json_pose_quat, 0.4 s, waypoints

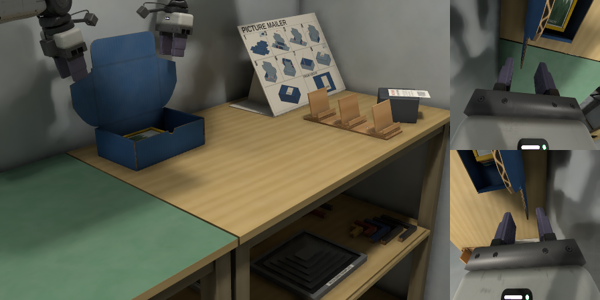R 429 -245 226, -2 21 -98, 100 10 0, 40. L 399 68 225, 1 -20 -98, -100 -9 0, 40. Base. Camera -703 603 488, 68 -63 -37, -68 -73 -2
{"right": {"position": [0.429, -0.245, 0.226], "rotation": [0.080, -0.668, -0.736, -0.070], "gripper": 0.040}, "left": {"position": [0.399, 0.068, 0.225], "rotation": [0.071, 0.735, -0.670, 0.075], "gripper": 0.040}, "base": [0.000, 0.000, 0.000]}

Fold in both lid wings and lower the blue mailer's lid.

{"right": {"position": [0.428, -0.238, 0.194], "rotation": [0.080, -0.669, -0.736, -0.065], "gripper": 0.032}, "left": {"position": [0.399, 0.060, 0.194], "rotation": [0.073, 0.735, -0.670, 0.073], "gripper": 0.032}}
